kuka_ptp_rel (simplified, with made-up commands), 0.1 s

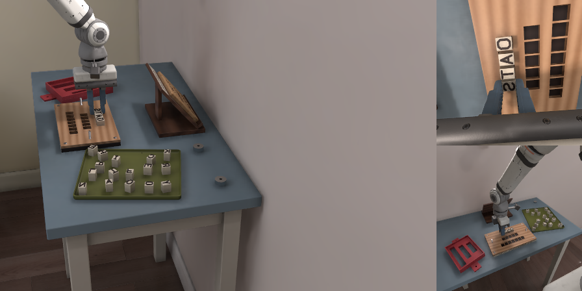R joints -26 30 113 0 37 116, 499 210 896, 0 0 -100, -100 0 0, 19. Torso joints 496. Base. Camera 368 -1226 1596, 28 82 -49, 95 -30 5

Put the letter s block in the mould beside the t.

GRIP(33.7)
